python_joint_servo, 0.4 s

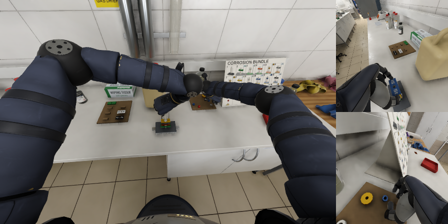R joints 89 23 -121 53 -116 70 -40, 733 -325 30, 37 2 -93, 4 -100 0, 16, tips 17 25 106, 17 69 107, 6 44 74, -10 40 66, -22 39 59. L joints 109 1 -109 92 -91 102 9, 516 2 176, 41 -10 -90, 6 -99 14, 30, tips 15 -15 124, 15 -76 125, 7 -44 66, -10 -41 59, -21 -40 53. Torso joints 680. Base. Camera 130 -2 561, 68 -2 -73, -3 -100 0
right.servo_j([1.549, 0.394, -2.107, 0.933, -2.032, 1.225, -0.699])
right.gripper.move(0.016)
right.move_thumb(0.017, 0.025, 0.106)
right.move_index(0.017, 0.069, 0.107)
right.move_middle(0.006, 0.044, 0.074)
right.move_ring(-0.010, 0.040, 0.066)
right.move_little(-0.022, 0.039, 0.059)
left.servo_j([1.900, 0.016, -1.895, 1.611, -1.588, 1.786, 0.163])
left.gripper.move(0.030)
left.move_thumb(0.015, -0.015, 0.124)
left.move_index(0.015, -0.076, 0.125)
left.move_middle(0.007, -0.044, 0.066)
left.move_ring(-0.010, -0.041, 0.059)
left.move_little(-0.021, -0.040, 0.053)
torso.move(0.680)
base.move(0.000, 0.000, 0.000)

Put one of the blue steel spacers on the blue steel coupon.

right.servo_j([1.535, 0.375, -2.102, 0.885, -2.025, 1.213, -0.722])
right.move_thumb(0.017, 0.026, 0.106)
right.move_ring(-0.010, 0.040, 0.065)
right.move_little(-0.021, 0.039, 0.059)
left.servo_j([1.897, 0.015, -1.897, 1.613, -1.590, 1.785, 0.166])
left.gripper.move(0.015)
left.move_thumb(0.016, -0.022, 0.123)
left.move_index(0.016, -0.070, 0.125)
left.move_middle(0.006, -0.044, 0.067)
left.move_ring(-0.010, -0.041, 0.060)
